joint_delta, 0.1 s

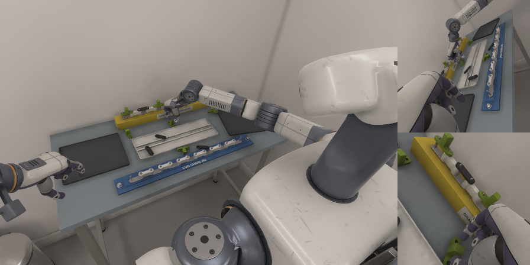R joints 71 9 -69 52 53 -57 19, 743 -21 37, 0 0 -100, 92 39 0, 14, tips 15 26 124, 15 67 125, 7 44 74, -10 40 66, -22 39 59. L joints 80 99 -76 105 137 -64 -63, 420 410 201, 13 -22 -97, -49 84 -26, 34, tips 15 -13 124, 15 -80 125, 7 -43 74, -10 -40 66, -22 -39 60. Torso joints 683. Base. Camera -21 321 712, 62 -41 -67, -49 -87 8

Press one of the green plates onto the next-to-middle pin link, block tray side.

R501502477495510519506499t500500500i500500500r500501500l500500500 L501500501500500499501501t499501500i500500500m500500500r500500500l500500500 T499 B500500500
